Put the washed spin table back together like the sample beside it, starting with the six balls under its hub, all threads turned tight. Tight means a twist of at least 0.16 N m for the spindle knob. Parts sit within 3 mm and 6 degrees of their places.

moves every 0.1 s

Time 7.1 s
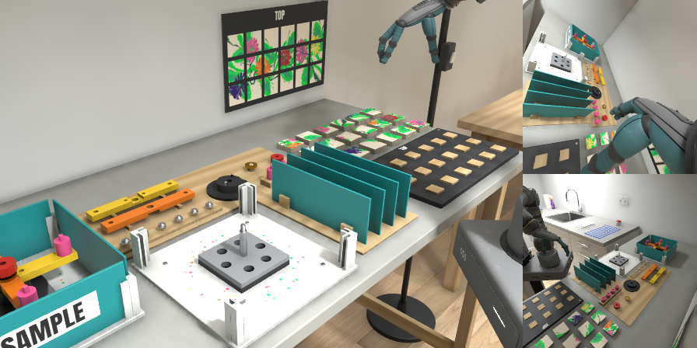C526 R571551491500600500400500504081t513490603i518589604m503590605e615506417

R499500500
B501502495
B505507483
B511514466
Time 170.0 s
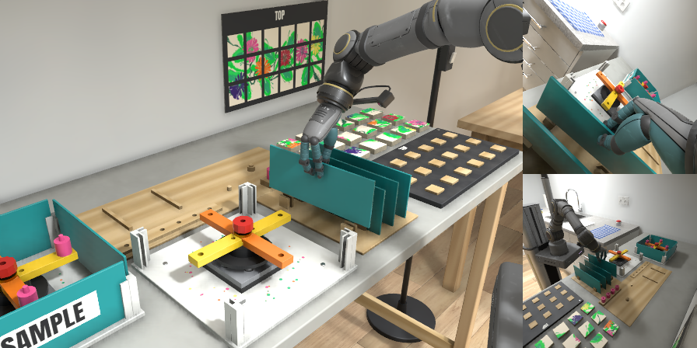C526 R524589448500600500428500431000t512530604i521541605m505543605e580521406

R474445473499500501500
R462452460
R452464450
R447477444499500501500
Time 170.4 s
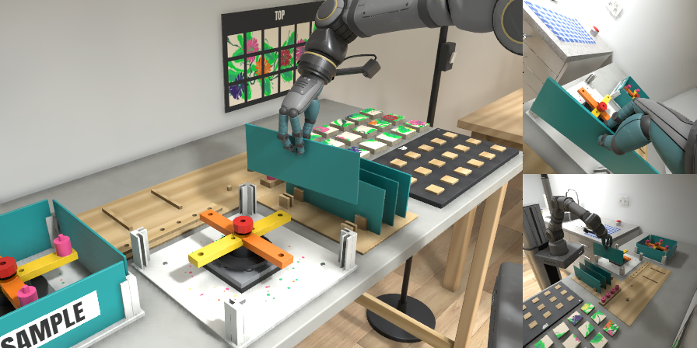C526 R514576438500600500428499431000t512530604i521541605m505543605e581518400

R444487441499500502500t503515495i497494498
R443494440
R443497439
R442499439500500502500
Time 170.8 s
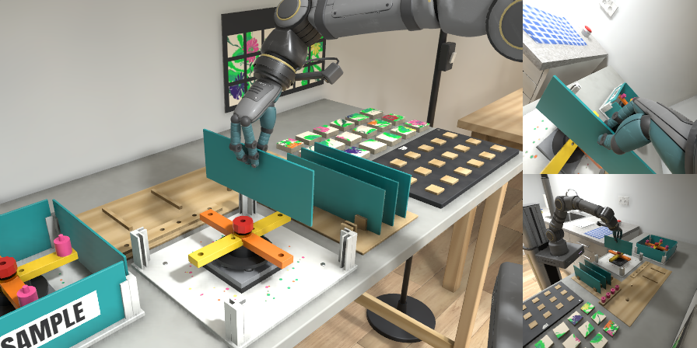C526 R494572417498600499428498431000t513531604i519542606m505543605e576518395

R443500439
R444505441499500502500
R447511444499500502500e469520485
R457518455
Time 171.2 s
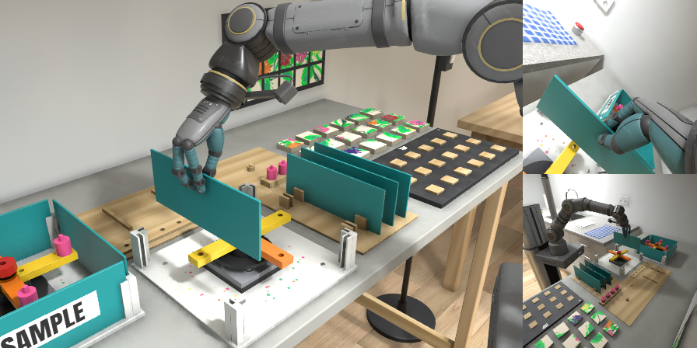C526 R476574399497600499428497430000t513531604i519543606m505543605e568523391

R471523470
R485521485
R495514495
hold
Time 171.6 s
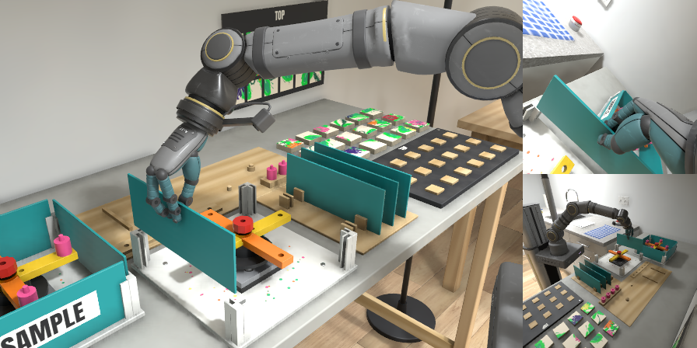C526 R470580393496600499428496431000t513531604i519543606m505543605e562527389

R500502500500500501500
hold
hold
R501499501
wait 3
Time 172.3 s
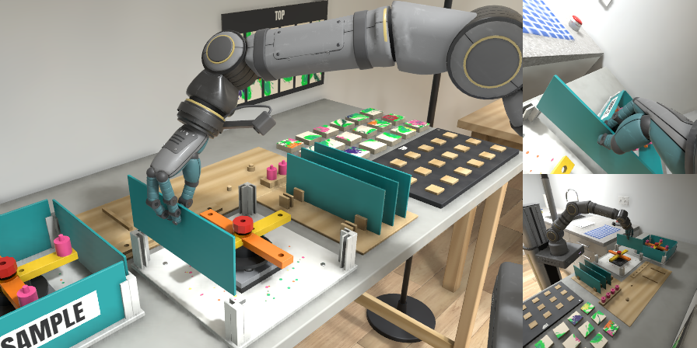C526 R470581393495600499428496431000t513531604i519543606m505543605e563527389

R500500500499502500500
R499502499499503500500
R499504499
R500506499
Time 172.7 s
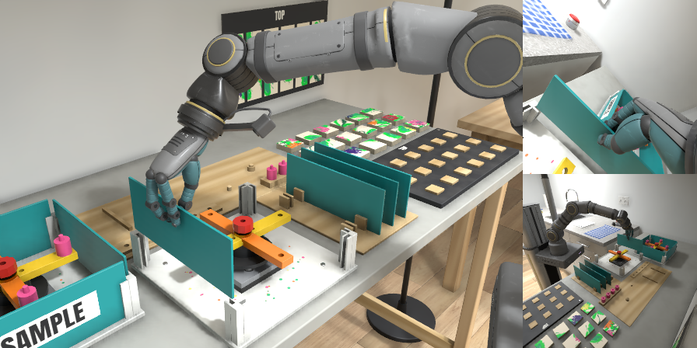C526 R470582393496600498426495432000t513531604i519543606m505543605e563526389

R501506499500501500500
R502506499t501514494
R502505499
R501505500499500499500
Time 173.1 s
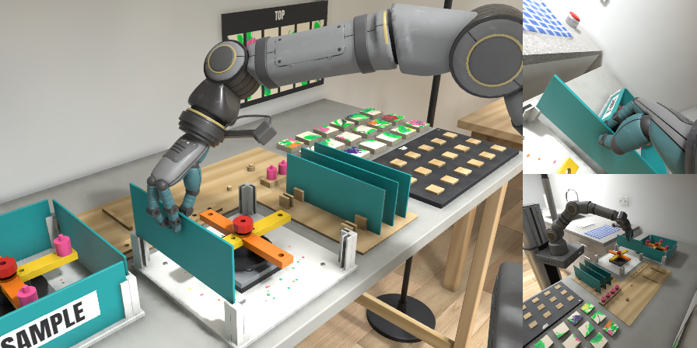C526 R470584392496600498426495433000t512531604i519543606m505543605e563526388

R500507502498500499500
R499508502498500498500
R499507502
hold
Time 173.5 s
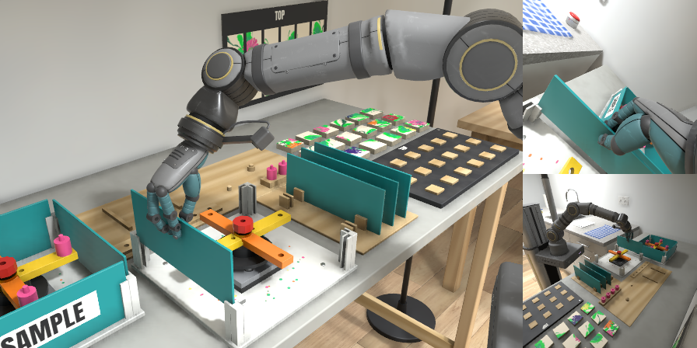C526 R470586393497600496426496433000t512531604i519543606m505543605e562528389

hold
hold
hold
R501507501
R501515501
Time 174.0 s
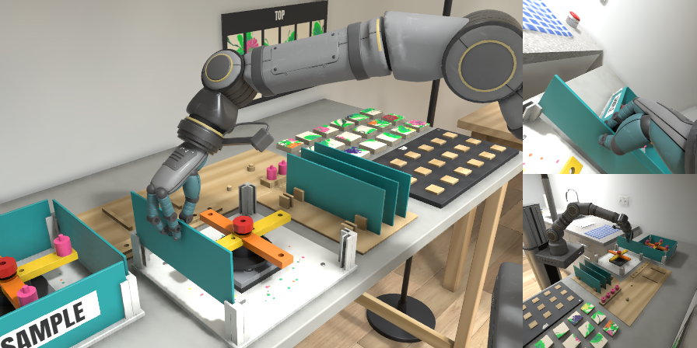C526 R470587393497600496426496433000t512531604i519543606m505543605e562528389

R501524501
R500529501
R501527501
R500521501
